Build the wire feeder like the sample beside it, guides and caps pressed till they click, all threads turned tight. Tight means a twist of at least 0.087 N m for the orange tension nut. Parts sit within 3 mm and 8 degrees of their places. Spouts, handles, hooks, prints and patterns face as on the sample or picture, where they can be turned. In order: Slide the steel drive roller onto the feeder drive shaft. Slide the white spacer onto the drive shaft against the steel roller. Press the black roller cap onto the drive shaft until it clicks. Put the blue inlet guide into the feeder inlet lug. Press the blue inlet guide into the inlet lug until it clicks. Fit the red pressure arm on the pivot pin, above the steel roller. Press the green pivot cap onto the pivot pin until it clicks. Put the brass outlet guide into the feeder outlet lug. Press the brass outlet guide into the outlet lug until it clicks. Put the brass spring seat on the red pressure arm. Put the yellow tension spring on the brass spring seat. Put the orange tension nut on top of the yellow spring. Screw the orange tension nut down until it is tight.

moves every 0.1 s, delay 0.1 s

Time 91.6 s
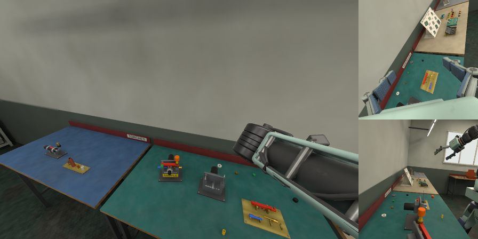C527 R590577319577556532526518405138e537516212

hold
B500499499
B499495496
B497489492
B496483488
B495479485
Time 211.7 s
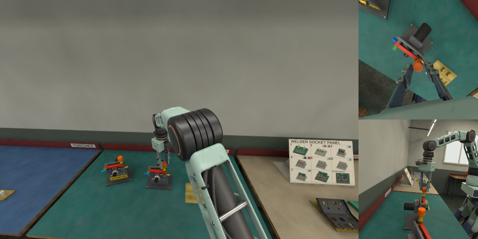C527 R476635379500600500556500583037e506535303

R500499500500446500500
R500500500500445500500
R500500501500445500500
R500500501500446500500
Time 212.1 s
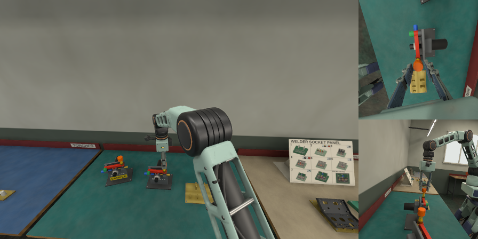C527 R476635379500600501477499597037e511535304

R500500500499446500500
R500500500499446500500
R500500500500446500500
R500500499500446500500
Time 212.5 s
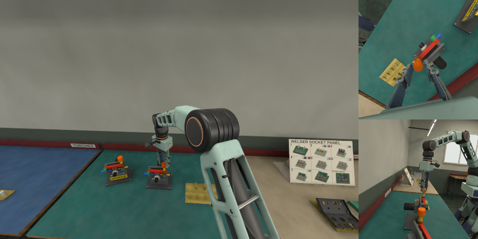C527 R475635380499600501413499549037e516536307

R499500499500445500500
R499501500499446500500e515504509
R500501500499446500500
R501500501500446500500
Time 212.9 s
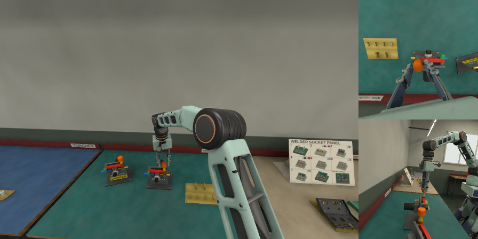C527 R475636379500600500405500468037e522537310

R500500500500446500500
R500500499500445500500
R500500500500445500500
R500500500500446500500
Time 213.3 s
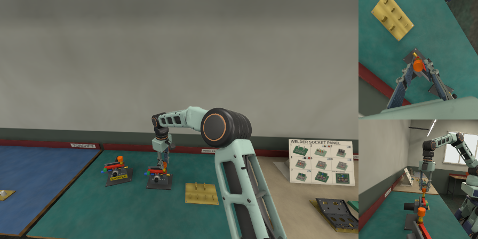C527 R476635379499600500460500408037e527539313

R500500500500446500500
R500500500500447500500
R500500500500445500500
R500500500500446500500
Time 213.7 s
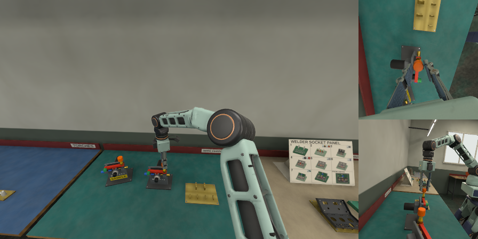C527 R475635379499600501540501408037e532541316

R500501500500445500500e512510508
R500500500500446500500
R500500500500447500500
R500500500500454500500
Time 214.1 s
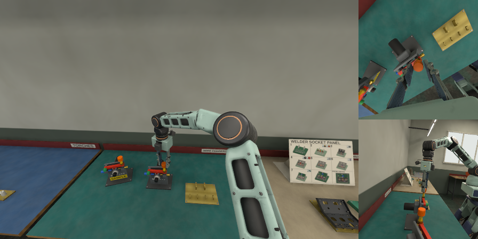C527 R475635379499600500594501467037e537545319

R500501500500466500489
R500500501500494500500
R500500500500523500500
R500500500500542500500e494494496
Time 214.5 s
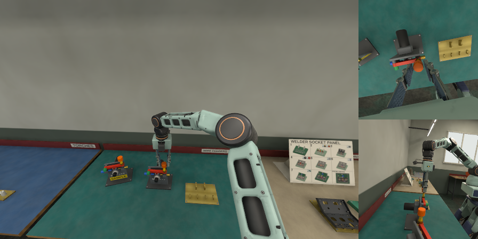C527 R476635380499600500600501496037e539547320

R500500499500551500500
R500500500500554500500
R500500500500554500500
R500500500500554500500
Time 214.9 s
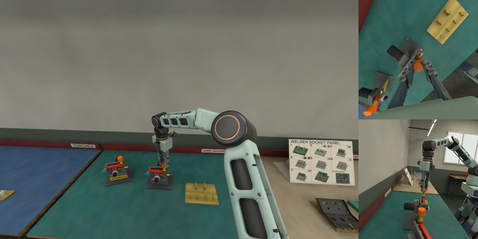C527 R476635379499600500569501428029e535543318

R500500500500554499496
R500500500500554499500
R500500500500555500500
R500500500500555500500e491496495
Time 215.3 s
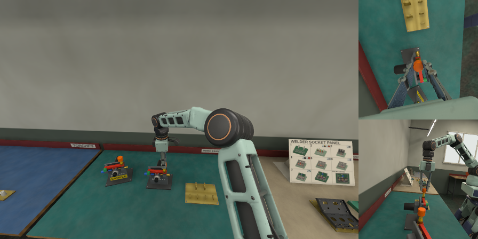C527 R476635379500600500494500400029e530540315

R500500500500555500500
R500500500500555500500
R500500500500555500500
R500500500500554500500
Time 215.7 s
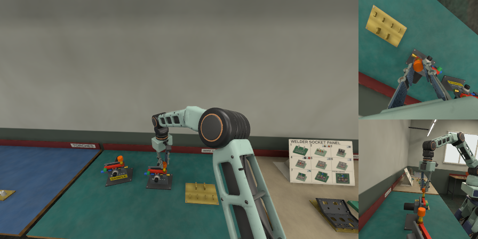C527 R476635379499600500422500438029e525538312

R500500500500554500500
R500500501500555500500
R500500501500554500500
R500500501500555500500
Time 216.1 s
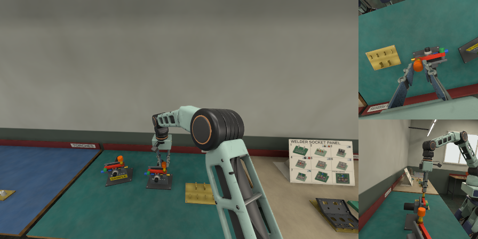C527 R475635379499600500401499515029e520536309

R500500501500554500500
R500500501500555500500
R500500501500555500500
R500500500501555500500
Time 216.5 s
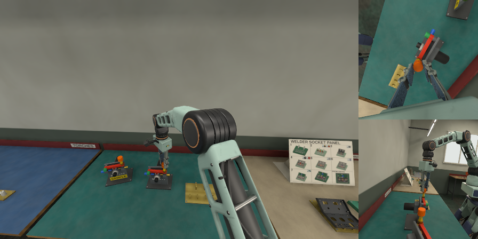C527 R475636379499600500445500584029e515536307

R500500500501553500500
R500500501500554500500e492500496
R500500500500554500500
R500500500500555500500
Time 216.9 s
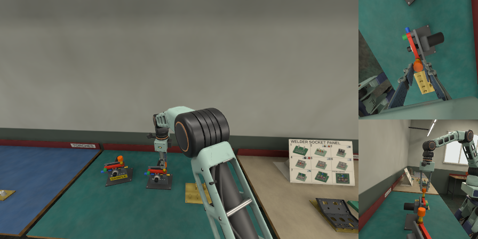C527 R475636379499600500524500597029e510535304

R500500500500553499500
R500500500500546499500
R500500500500537500500
R500500500500521500500
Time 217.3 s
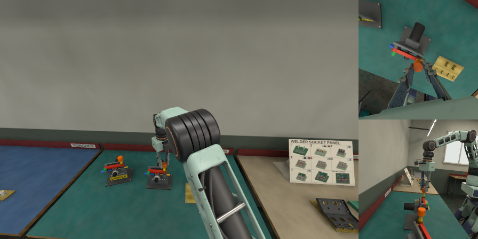C527 R475636379499600500583501555029e505536302

hold
hold
R500500500500485500510
R500500500500469500508
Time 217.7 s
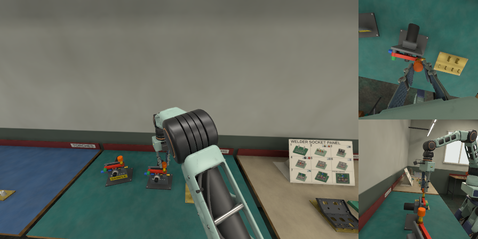C527 R475636379499600500588501547029e504536301

R500500500500456500500
R500500500500450500500
R500500500500447500500
R500500500500446500500
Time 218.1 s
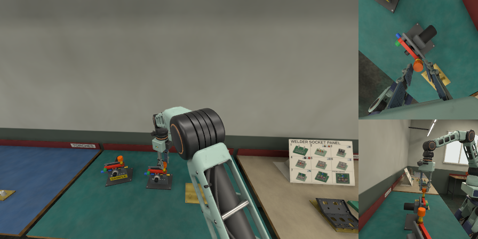C527 R475636379499600500539500592037e508535303

R500500500500445500500
R500500500500445500500
R500500500500446500500
R500500500500446500500
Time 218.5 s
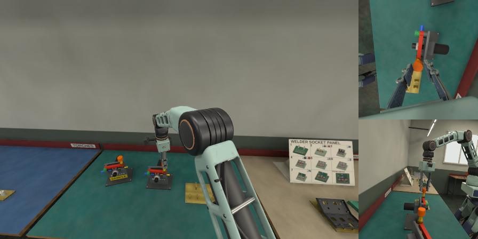C527 R475636379499600501457499590037e512535305

R500500500499447500500
R500500500499445500500
R500500500500445500500
R500500500500446500500
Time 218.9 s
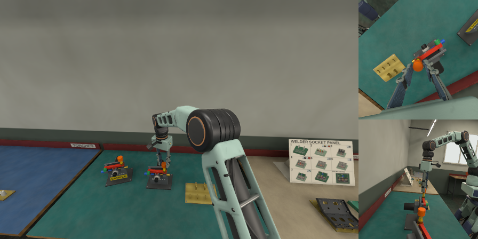C527 R475635379499600500405499530037e517536308

R500500500500445500500
R500501500500445500500
R501501499500446500500
R500500500499446500500
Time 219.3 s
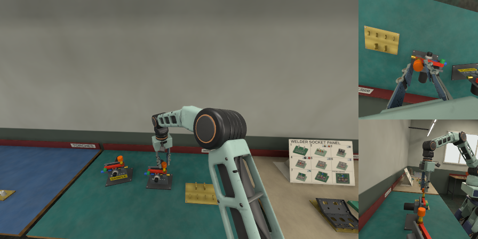C527 R475636379500600500414500450037e522537310

R500499500499445500500
R500500500500446500500
R500500500500445500500
R500500500500446500500
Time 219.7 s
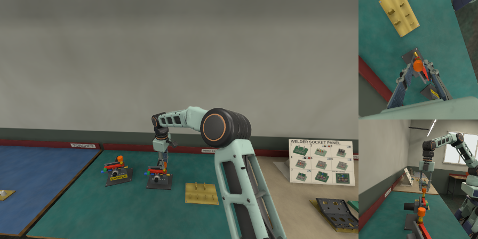C527 R475635379500600500480500402037e527539313

R500501500500446500500
R501501500500446500500e514508508
R500500500500446500500
R500500500500445500500
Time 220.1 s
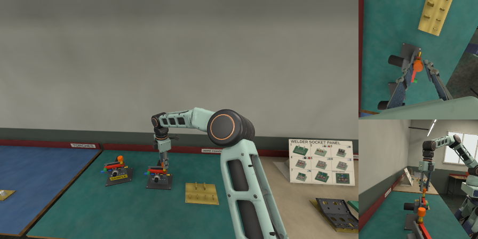C527 R476635379500600501558501418037e532541316

R500500500500445500500
R500500500500447500500
R500500501500454500500
R500500500500467500490
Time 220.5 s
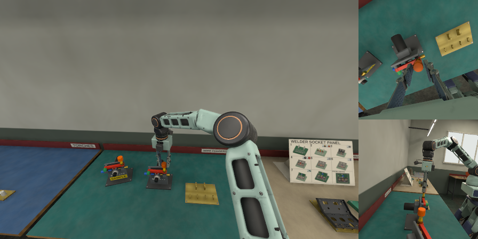C527 R476635379500600501599501486037e537545319

R500500500500494500500
R500500500500522500500
R499500500500542500500
R500500500500552500500e492493495
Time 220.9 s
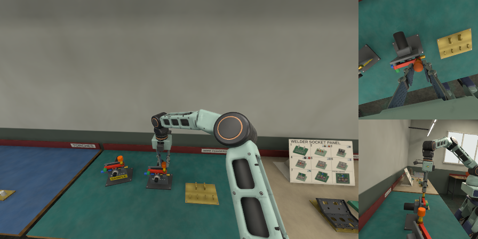C527 R476635379500600501598501481029e537545319

R500500500500554500500
R500500500500554500497
R500500500500553500500
R500500500500555500500
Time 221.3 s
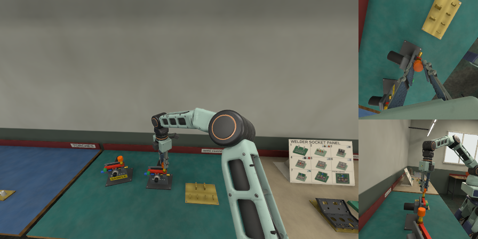C527 R476636379500600500553500415029e533542317

R500500500500555500500
R500500500500555500500
R500500500500555500500
R500500500500554500500
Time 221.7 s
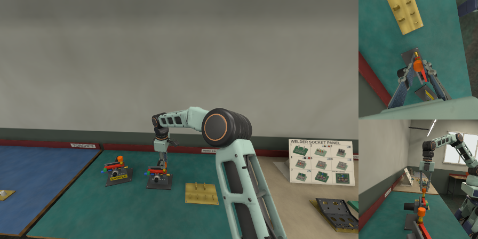C527 R476636379499600500473500404029e528539314

R500500500500554499500
R500500500500555499500
R500500500500555500500
R500500500500555500500e492498495
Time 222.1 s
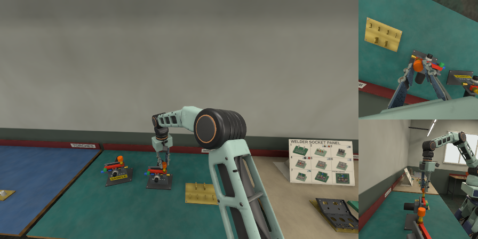C527 R476636379500600500411499455029e522537311

R500500500500554500500
R500500501500554500500
R500500500500555499500
R500500500500555500500
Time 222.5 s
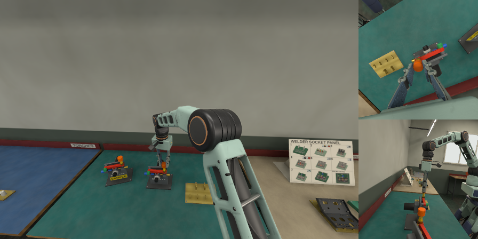C527 R475636379499600500406499535029e518536308

R500500500500555500500
R500500501500554499500
R500500500500555499500
R500500500500554500500
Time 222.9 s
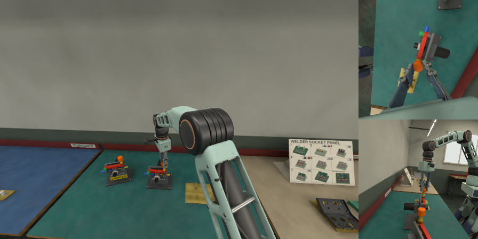C527 R475636379499600500463500593029e513535306

R500500500500555500500
R500500500500555499500
R500500501500554499500
R500500500500553500500
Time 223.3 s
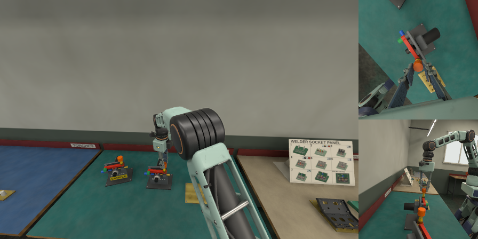C527 R475636379499600500543500590029e507535303

R500500500500547500500
R500500500500537499500
R500500500500520499500
R500500500500507500500
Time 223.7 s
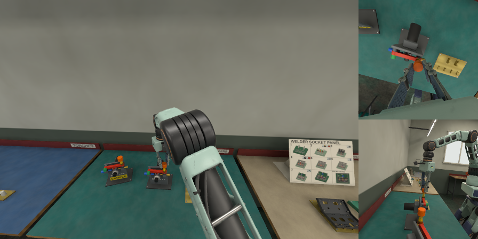C527 R475636379499600501588500547029e503536301

hold
hold
R500500500500484500508
R500500500500468500500
